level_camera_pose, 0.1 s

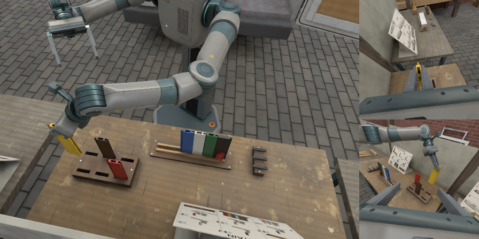R -389 561 728, 35 46 -81, -91 -4 -42, 128. L -400 615 429, -70 71 13, 18 0 98, 12. Base. Camera 955, 1 79 61, 100 -1 0
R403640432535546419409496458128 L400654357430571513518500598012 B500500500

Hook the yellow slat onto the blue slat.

L412645361430570514519500598000
